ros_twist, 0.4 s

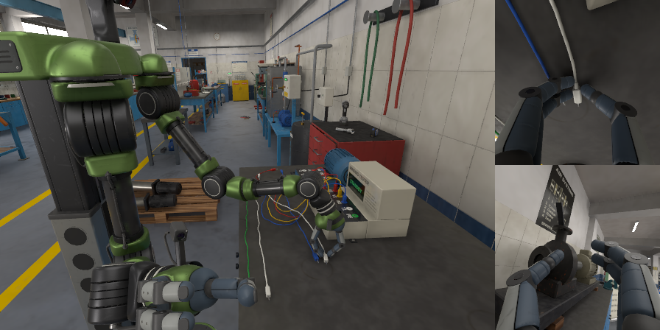R 339 -611 1340, 43 -69 58, -90 -35 26, 40, tips 0 -29 145, 12 28 147, -12 28 146. L 642 -106 958, -7 -10 -99, 93 -38 -3, 10, tips 0 14 144, 12 -13 145, -12 -14 145. Base. Camera 364 -784 1531, 4 94 -35, 100 -5 -3

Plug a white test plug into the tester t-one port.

right_twist: {linear: {x: 0.000, y: 0.000, z: 0.000}, angular: {x: 0.00, y: 0.00, z: 0.00}}
right_gripper: {position: 0.041}
right_thumb: {thumb_x: 0.000, thumb_y: 0.000, thumb_z: 0.000}
right_index: {index_x: 0.000, index_y: 0.000, index_z: 0.000}
right_middle: {middle_x: 0.000, middle_y: 0.000, middle_z: 0.000}
left_twist: {linear: {x: 0.000, y: -0.002, z: -0.004}, angular: {x: 0.00, y: 0.00, z: 0.00}}
left_gripper: {position: 0.005}
left_thumb: {thumb_x: 0.000, thumb_y: -0.002, thumb_z: 0.000}
left_index: {index_x: 0.000, index_y: 0.004, index_z: 0.002}
left_middle: {middle_x: 0.000, middle_y: 0.004, middle_z: 0.003}
cmd_vel: {linear: {x: 0.000, y: 0.000}, angular: {z: 0.000}}
